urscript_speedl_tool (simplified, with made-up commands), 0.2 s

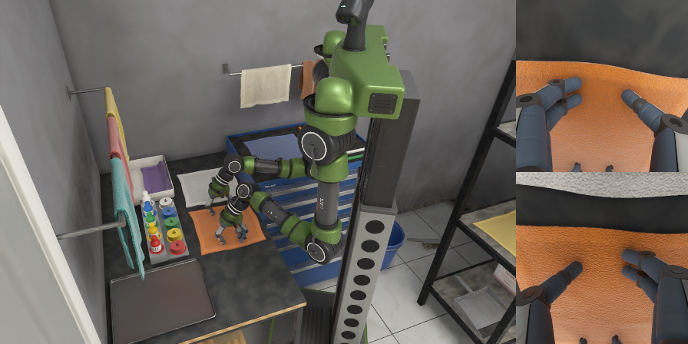R -160 1085 1249, 0 100 1, 90 0 44, 49, tips 0 -33 145, 12 32 146, -12 33 147. L -100 1086 1074, 0 100 0, -94 0 -33, 49, tips 0 33 145, 12 -33 146, -12 -32 146. Base. Camera 1104, 0 58 82, 100 0 0

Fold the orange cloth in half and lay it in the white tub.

right: speedl(in_tool([0.001, -0.001, 0.000, 0.00, 0.00, 0.00]), a=5)
right: rq_move(212)
right: set_thumb([0.000, 0.055, -0.014])
right: set_index([0.000, -0.042, -0.010])
right: set_middle([0.000, -0.040, -0.010])
left: speedl(in_tool([0.000, 0.000, 0.000, 0.00, 0.00, 0.00]), a=5)
left: rq_move(225)
left: set_thumb([0.000, -0.069, -0.023])
left: set_index([0.000, 0.055, -0.013])
left: set_middle([0.000, 0.057, -0.015])
set_base([0.000, 0.000, 0.00])
